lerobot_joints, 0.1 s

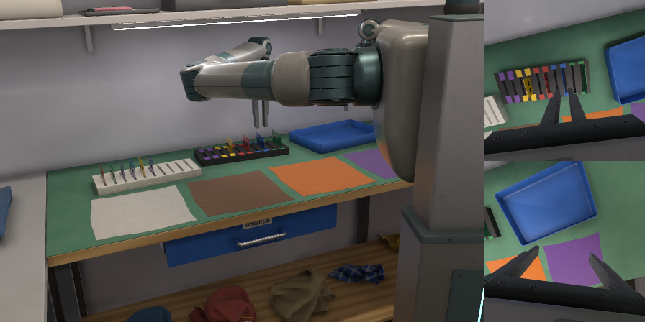R joints 91 8 -83 74 -91 97 -114, 669 29 160, 0 0 -100, 0 -100 0, 128. L joints 79 51 -72 87 82 -99 55, 661 394 112, 0 0 -100, 35 -94 0, 20. Torso joints 653. Base. Camera -877 389 534, 94 5 -34, 4 -100 -4
{"right_j1.pos": 90.8, "right_j2.pos": 7.7, "right_j3.pos": -82.7, "right_j4.pos": 74.0, "right_j5.pos": -91.4, "right_j6.pos": 97.4, "right_j7.pos": -113.8, "right_grip.pos": 100, "left_j1.pos": 79.1, "left_j2.pos": 51.0, "left_j3.pos": -71.5, "left_j4.pos": 86.9, "left_j5.pos": 82.1, "left_j6.pos": -99.1, "left_j7.pos": 54.5, "left_grip.pos": 15, "t1.pos": 653.5, "forward.pos": 0.0, "left.pos": 0.0, "turn_left.pos": 0.0}

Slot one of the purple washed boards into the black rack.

{"right_j1.pos": 90.9, "right_j2.pos": 7.8, "right_j3.pos": -82.7, "right_j4.pos": 74.0, "right_j5.pos": -91.4, "right_j6.pos": 97.4, "right_j7.pos": -113.8, "right_grip.pos": 100, "left_j1.pos": 78.6, "left_j2.pos": 58.9, "left_j3.pos": -71.8, "left_j4.pos": 90.6, "left_j5.pos": 83.9, "left_j6.pos": -98.0, "left_j7.pos": 51.7, "left_grip.pos": 15, "t1.pos": 653.2, "forward.pos": 0.0, "left.pos": 0.0, "turn_left.pos": 0.0}
